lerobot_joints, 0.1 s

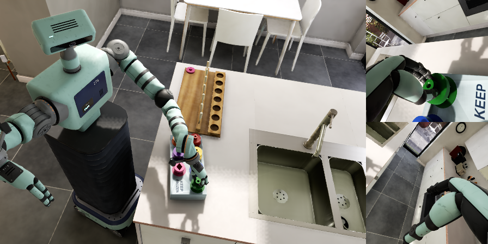R joints -18 106 70 93 148 -126 60, 308 -465 504, 1 0 -100, 100 0 1, 81, tips 13 -10 103, 18 89 104, 3 90 105. L joints 66 7 -42 57 49 -82 62, 609 -32 99, 1 0 -100, -98 21 -1, 14, tips 13 -28 104, 20 -53 105, 6 -55 104. Torso joints 356. Base. Camera 728 -578 1160, -24 59 -77, 89 45 8
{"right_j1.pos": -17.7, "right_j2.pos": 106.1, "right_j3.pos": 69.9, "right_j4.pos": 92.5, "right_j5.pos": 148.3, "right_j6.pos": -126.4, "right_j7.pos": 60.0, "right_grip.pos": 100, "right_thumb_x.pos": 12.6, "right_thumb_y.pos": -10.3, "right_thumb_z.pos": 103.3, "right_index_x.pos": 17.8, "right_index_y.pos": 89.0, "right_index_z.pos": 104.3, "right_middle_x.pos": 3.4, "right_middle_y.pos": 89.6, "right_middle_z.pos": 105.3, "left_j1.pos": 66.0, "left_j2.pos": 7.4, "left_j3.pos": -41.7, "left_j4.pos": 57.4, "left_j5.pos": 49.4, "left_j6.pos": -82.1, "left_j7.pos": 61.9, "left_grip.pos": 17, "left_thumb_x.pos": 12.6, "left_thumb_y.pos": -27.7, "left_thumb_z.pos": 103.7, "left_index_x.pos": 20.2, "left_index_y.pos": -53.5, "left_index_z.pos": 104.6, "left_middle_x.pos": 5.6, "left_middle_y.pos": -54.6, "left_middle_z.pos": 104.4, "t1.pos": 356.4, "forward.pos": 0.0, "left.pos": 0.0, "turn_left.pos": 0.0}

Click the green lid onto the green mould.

{"right_j1.pos": -17.8, "right_j2.pos": 106.4, "right_j3.pos": 69.6, "right_j4.pos": 91.9, "right_j5.pos": 148.1, "right_j6.pos": -125.9, "right_j7.pos": 59.4, "right_grip.pos": 100, "right_thumb_x.pos": 12.6, "right_thumb_y.pos": -10.3, "right_thumb_z.pos": 103.3, "right_index_x.pos": 17.8, "right_index_y.pos": 89.0, "right_index_z.pos": 104.3, "right_middle_x.pos": 3.4, "right_middle_y.pos": 89.6, "right_middle_z.pos": 105.3, "left_j1.pos": 65.7, "left_j2.pos": 7.0, "left_j3.pos": -42.2, "left_j4.pos": 56.2, "left_j5.pos": 48.9, "left_j6.pos": -81.1, "left_j7.pos": 61.5, "left_grip.pos": 0, "left_thumb_x.pos": 13.8, "left_thumb_y.pos": -38.0, "left_thumb_z.pos": 100.5, "left_index_x.pos": 19.1, "left_index_y.pos": -48.5, "left_index_z.pos": 103.4, "left_middle_x.pos": 5.5, "left_middle_y.pos": -49.2, "left_middle_z.pos": 102.7, "t1.pos": 355.5, "forward.pos": 0.0, "left.pos": -0.1, "turn_left.pos": 0.0}
